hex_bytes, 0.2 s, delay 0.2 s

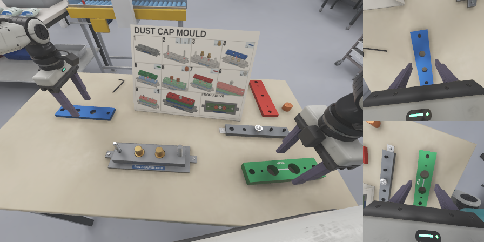R 296 406 179, 0 100 0, 7 0 -100, 78. L -379 420 420, 0 100 0, -9 0 -100, 78. Base. Camera 467, 0 77 63, 100 0 0

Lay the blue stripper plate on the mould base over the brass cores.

8008008008008008006408028008CF800800800638800800800
